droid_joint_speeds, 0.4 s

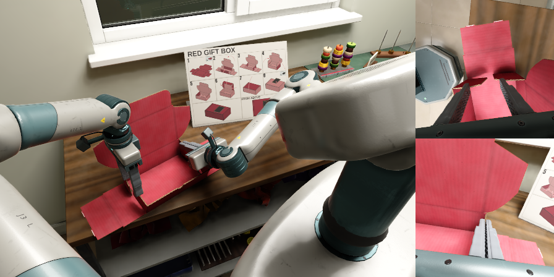R joints 76 44 -109 135 -2 -93 105, 621 -209 64, 90 -7 -42, -8 -100 0, 2. L joints 110 14 -118 98 -71 65 -21, 581 23 90, -2 0 -100, 99 -10 -2, 68. Torso joints 616. Base. Camera 35 236 751, 54 -51 -67, -69 -72 0

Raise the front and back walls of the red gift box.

[0.00, 0.00, 0.00, 0.00, 0.00, 0.00, 0.00, 1.00, -0.05, -0.02, 0.00, -0.10, -0.01, 0.01, -0.06, 0.47, 0.000, 0.000, 0.000, 0.000]
